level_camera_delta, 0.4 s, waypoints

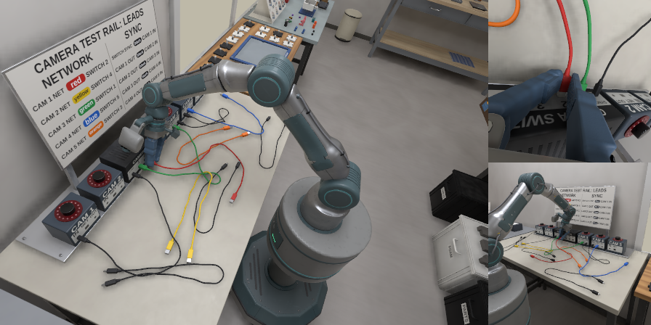R -200 793 650, -10 93 -36, -33 -37 -87, 13. Base. Camera 842, 13 74 66, 99 -17 0

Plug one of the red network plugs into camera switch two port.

R490500504499499501494 B500500500
